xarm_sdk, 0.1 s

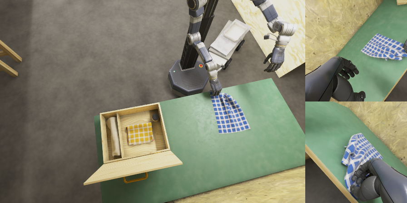R 554 -107 866, 10 3 -99, 96 25 11, 8, tips 15 37 124, 21 60 125, 4 60 125, -12 60 122, -27 62 109. L 554 168 1123, 0 0 -100, -94 33 0, 46, tips 15 -16 124, 21 -77 125, 4 -77 125, -13 -78 122, -28 -80 109. Base. Camera 1006 -730 2060, -38 9 -92, 24 97 0
right.set_servo_cartesian([554.3, -107.1, 865.8, 173.8, 0.1, 104.7])
right.set_gripper_position(72)
right.move_thumb(14.6, 36.7, 123.6)
right.move_index(21.1, 60.1, 125.1)
right.move_middle(4.2, 59.6, 125.0)
right.move_ring(-12.3, 60.2, 121.8)
right.move_little(-27.3, 61.8, 109.4)
left.set_servo_cartesian([553.9, 168.4, 1123.3, 179.9, 0.0, -109.5])
left.set_gripper_position(406)
left.move_thumb(14.8, -16.3, 124.4)
left.move_index(20.9, -77.1, 125.4)
left.move_middle(3.8, -77.3, 125.4)
left.move_ring(-12.7, -77.8, 121.7)
left.move_little(-27.6, -79.7, 109.5)
base.move(0.0, 0.0, 0.0)

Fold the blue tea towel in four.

right.set_servo_cartesian([548.5, -107.4, 862.2, 174.2, 0.0, 104.8])
right.set_gripper_position(140)
right.move_thumb(15.4, 29.5, 125.1)
right.move_index(21.1, 60.3, 125.4)
right.move_middle(4.2, 59.5, 125.0)
right.move_ring(-12.3, 60.6, 121.8)
right.move_little(-27.3, 61.9, 109.4)
left.set_servo_cartesian([554.3, 168.4, 1123.1, 179.9, 0.0, -109.5])
left.set_gripper_position(408)
left.move_thumb(14.9, -16.1, 124.4)
left.move_index(20.9, -77.7, 125.4)
left.move_middle(3.9, -77.7, 125.3)
left.move_ring(-12.7, -78.3, 121.7)
left.move_little(-27.5, -79.4, 109.4)
